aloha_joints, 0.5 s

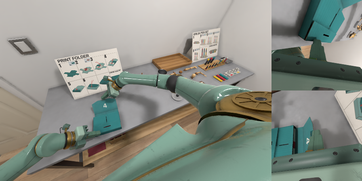R joints 59 31 -70 77 112 -49 138, 557 -52 81, 20 76 -62, 97 -24 2, 0. L joints 52 47 -82 111 -109 44 -140, 365 57 46, -1 -72 -69, 4 -69 72, 0. Torso joints 349. Base. Camera 127 -42 582, 55 -35 -76, -54 -84 0
[0.914, 0.820, -1.438, 1.932, -1.907, 0.772, -2.445, 0.00, 1.022, 0.548, -1.214, 1.344, 1.957, -0.860, 2.404, 0.00, 0.349, 0.000, 0.000, 0.000]

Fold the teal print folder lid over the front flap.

[0.913, 0.816, -1.442, 1.925, -1.912, 0.773, -2.443, 0.00, 1.069, 0.549, -1.258, 1.317, 2.224, -1.097, 2.623, 0.00, 0.349, 0.000, 0.000, 0.000]
